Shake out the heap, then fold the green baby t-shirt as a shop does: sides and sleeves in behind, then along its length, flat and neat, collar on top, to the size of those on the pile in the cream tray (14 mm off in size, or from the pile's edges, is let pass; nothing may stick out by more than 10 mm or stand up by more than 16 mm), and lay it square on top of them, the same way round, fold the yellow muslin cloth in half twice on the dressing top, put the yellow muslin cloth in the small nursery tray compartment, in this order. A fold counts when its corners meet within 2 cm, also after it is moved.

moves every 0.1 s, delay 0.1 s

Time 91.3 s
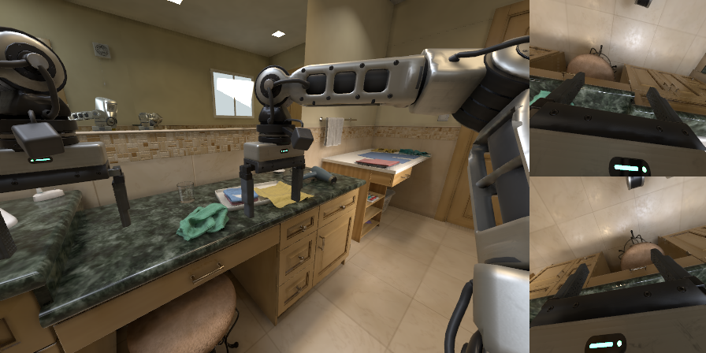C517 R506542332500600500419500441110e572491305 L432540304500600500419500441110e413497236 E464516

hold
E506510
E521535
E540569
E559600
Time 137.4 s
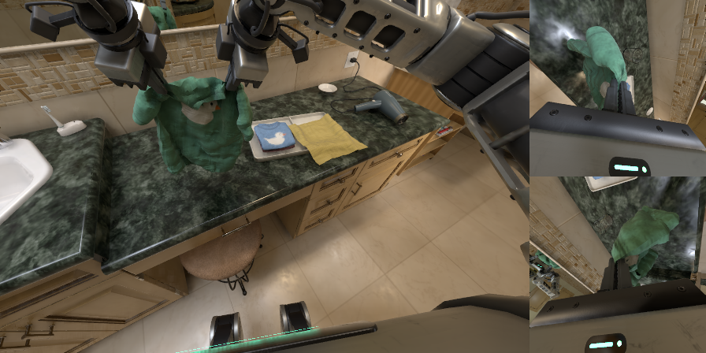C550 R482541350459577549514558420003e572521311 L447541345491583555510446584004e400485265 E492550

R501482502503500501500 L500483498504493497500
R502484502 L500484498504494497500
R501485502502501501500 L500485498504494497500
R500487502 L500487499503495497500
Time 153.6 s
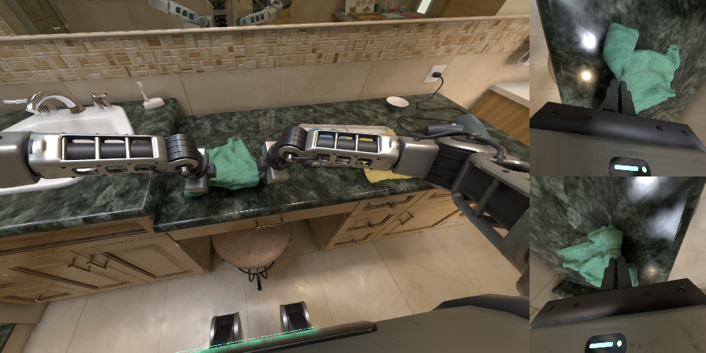C550 R499614343467589531519539410003e584555301 L456614335494593537493463593003e401537282 E492550

R505510479493499498500 L502510479493499499500
R505509480493499498500 L503510479493499499500e499501499
R505509479493499498500 L503509478492500499500
R505509479493499498500 L503508479492500499500
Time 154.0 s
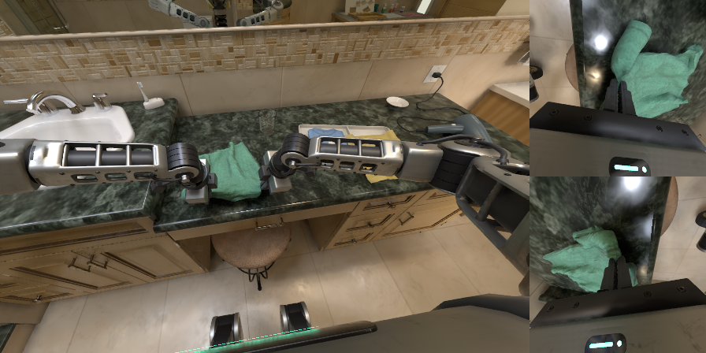C550 R500618334468592522521529407003e586557300 L457618327496596527492472596003e400538282 E492550

R505508480493499498500 L502508479493500499500
R505507480493500498500 L502507479493500499500
R505506481494500498500 L502507480493500499500
R504506482494499498500 L503506481493500500500
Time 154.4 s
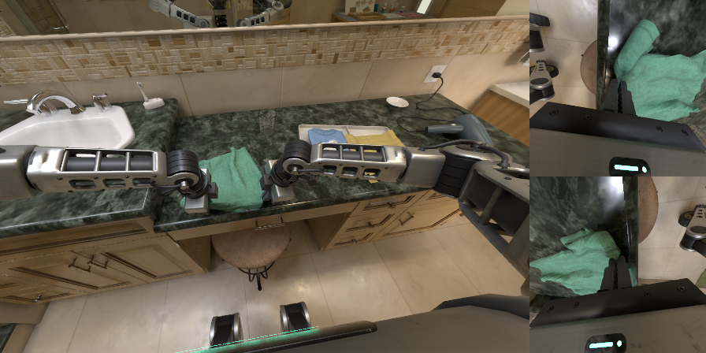C550 R501621326469594513522520405003e587558299 L459621319498598518492482598003e399540281 E492550

R504506484494499498500 L502505483494499500500
R504505486495499498500 L502505485495500499500
R503505488496499499500 L501504487495500499500
R503504490497500499500 L501503489496500500500e501499501
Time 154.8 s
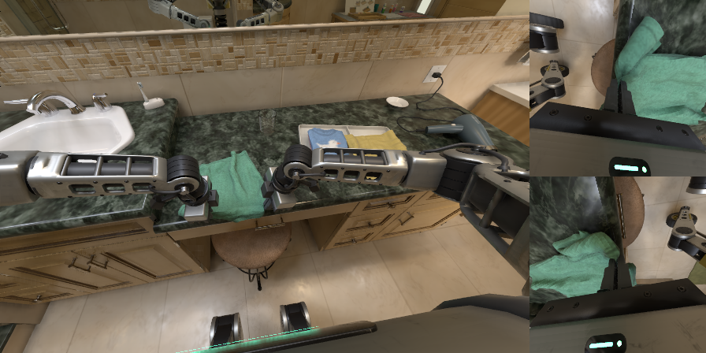C550 R502623320470595506524513404003e588559298 L460623313499599511492489599003e399541280 E492550

R503503494498500499500 L501502493
hold
R501501499
hold
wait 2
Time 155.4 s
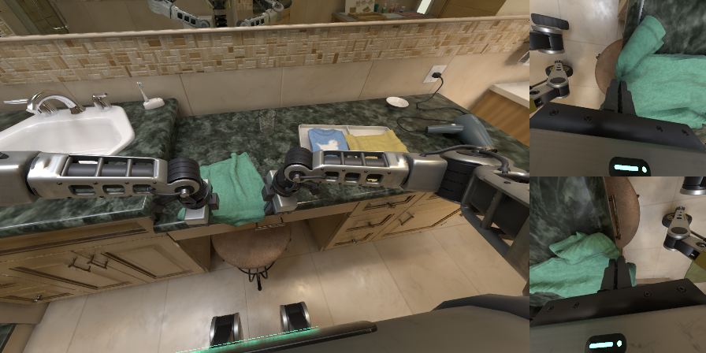C550 R503623318471595504524512404003e588559298 L460623311499600510492490599003e399541280 E492550

hold
hold
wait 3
R501503502498500498500 L499503502497500500500
R500505505497500496500 L498505504496500499500
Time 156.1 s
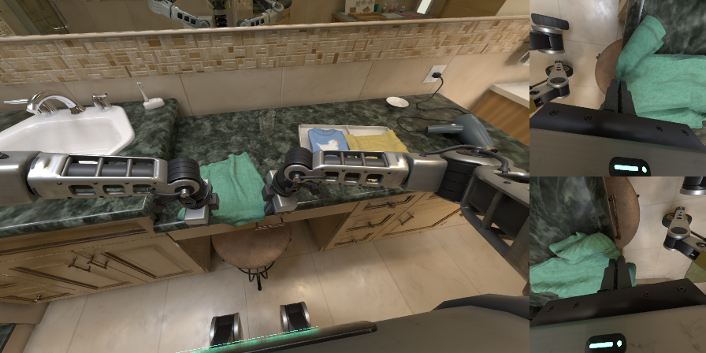C550 R503623318471596504524511404003e587559298 L460623311499600509492491599003e399541281 E492550

R500507508496500495500 L498507506495500499500
R500507507496499494500 L498508507495500499500
R500506506497499495500 L498506506496500500500
R500505505497500496510 L498505504497500500510
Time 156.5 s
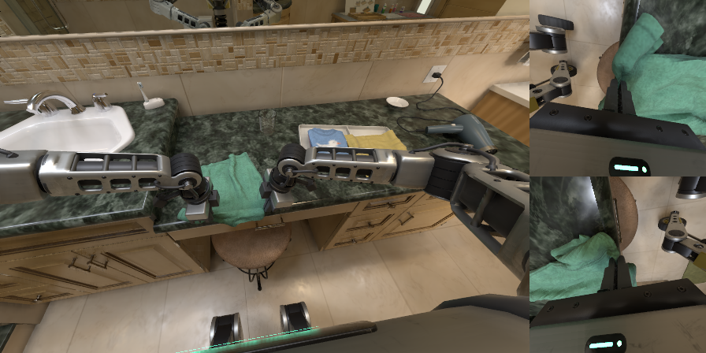C550 R502626321477597499525505403003e582559300 L459626314500600503492497600003e401542281 E492550

R501503503498500498509 L499503502498500500508
hold
R500500500500500500497
R499500500500500500494
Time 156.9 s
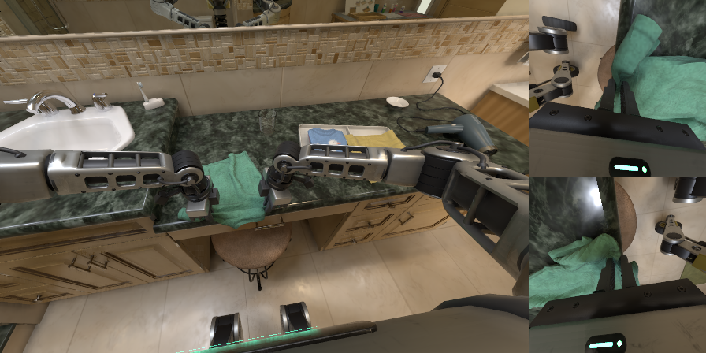C550 R502627322479598496525502403008e581560301 L459627315500600500492500600011e401543282 E492550

R499500500500500500503
hold
hold
hold
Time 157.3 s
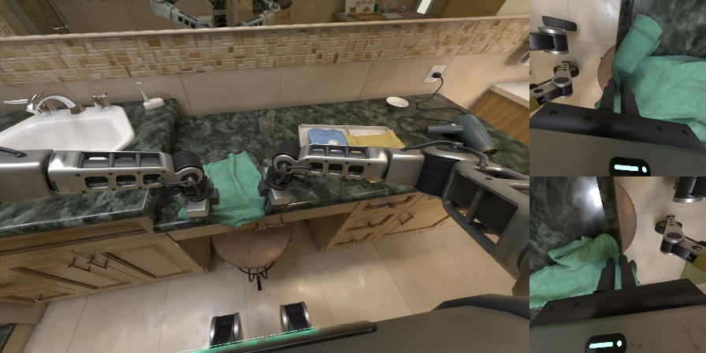C550 R502627322479598496525502403011e581560301 L459627315500600500492500600011e401543282 E492550

R500500500
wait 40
R500500500500500500522 L500500500500500500521
hold
L500499500
R500499500
hold
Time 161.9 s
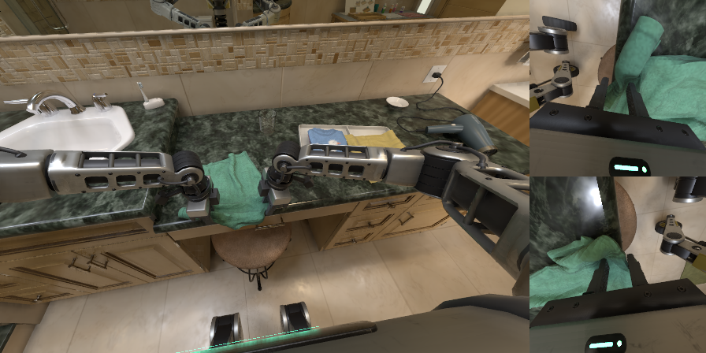C550 R502627322479598496525502403033e581560301 L459626315500600500492500600032e401543282 E492550

hold
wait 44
R500500500500500500511 L500500500500500500511
hold
R500499500 L500498500
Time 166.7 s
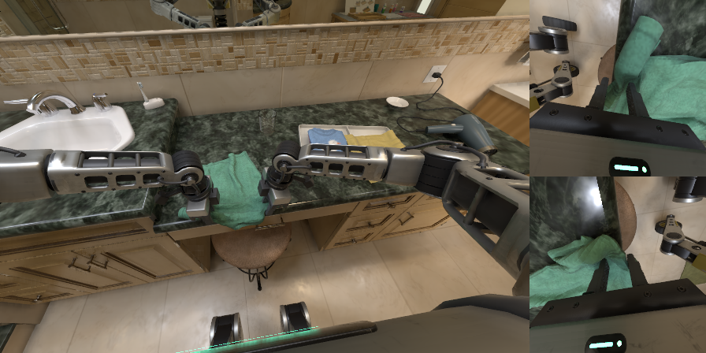C550 R502626322479598496525502403044e581559301 L459626315500600500492500600043e401543282 E492550

R500495500501500500500 L499494500
R501490501 L499490501501500500500
R502484501502500500500e505490503 L499484501502500501500
R502479501503500500500e506487504 L498479501503500501500
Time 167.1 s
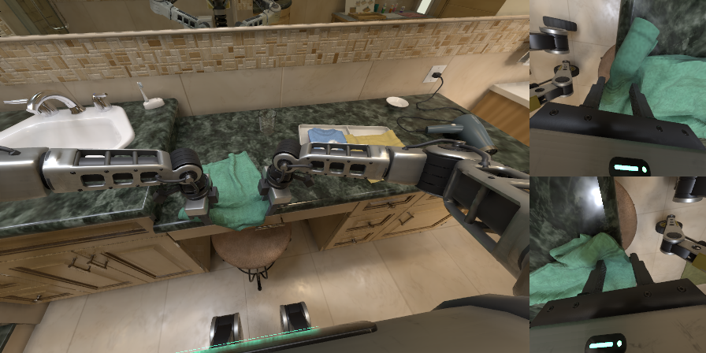C550 R502623322479598498525503403044e582557301 L459623315500600501492499600043e400540281 E492550

R502476501503500500500 L497477500503500501500
R502476501503501501500 L497476500503500500500
R502479502503501501500 L498479501503500500500
R503483502504500501500 L497484501504500501500e496488498
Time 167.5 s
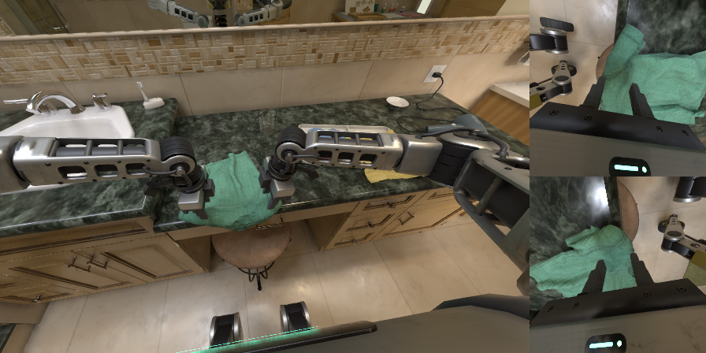C550 R503613323478598503524508403044e585552302 L458613315499600506492494599043e397535280 E492550

R503488502504499500500 L497489501504501501500
R503492503504499500500 L497492502503502501500
R503494505504497500500 L496493504503503501500
R504494507505495499500 L495494505503505501500
